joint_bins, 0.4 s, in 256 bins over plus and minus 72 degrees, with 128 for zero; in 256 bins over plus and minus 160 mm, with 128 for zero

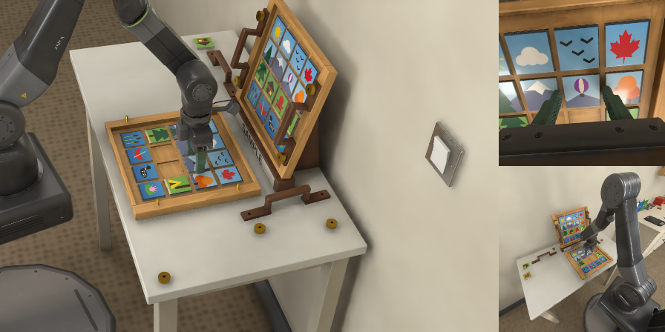R joints 10 42 101 0 36 2, 473 -140 850, 1 -1 -100, -20 -98 0, 61. Torso joints 455. Base. Camera -175 -1270 2019, 43 60 -67, 85 -52 8

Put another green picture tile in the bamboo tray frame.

119 124 126 128 134 137 153 128 128 128 128
